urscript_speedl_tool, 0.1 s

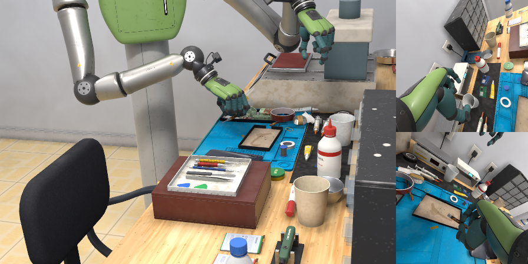R 73 566 1467, 13 99 -6, 81 -14 -56, 0, tips 18 38 106, 19 57 108, 6 45 64, -10 42 57, -22 41 52. L 290 390 1417, 1 100 0, -43 1 90, 40, tips 15 -9 115, 15 -85 117, 6 -43 74, -10 -41 66, -22 -39 59. Camera 644, -3 38 92, 100 7 0

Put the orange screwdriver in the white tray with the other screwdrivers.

speedl(in_tool([-0.197, 0.129, -0.060, 0.16, -0.18, 0.97]), a=5) # right
rq_move(255) # right
set_thumb([0.000, 0.000, 0.000]) # right
set_index([0.000, 0.000, 0.000]) # right
set_middle([0.000, 0.000, 0.000]) # right
set_ring([0.000, 0.000, 0.000]) # right
set_little([0.000, 0.000, 0.000]) # right
speedl(in_tool([0.000, 0.000, 0.000, 0.00, 0.00, 0.00]), a=5) # left
rq_move(149) # left
set_thumb([0.000, 0.000, 0.000]) # left
set_index([0.000, 0.000, 0.000]) # left
set_middle([0.000, 0.000, 0.000]) # left
set_ring([0.000, 0.000, 0.000]) # left
set_little([0.000, 0.000, 0.000]) # left
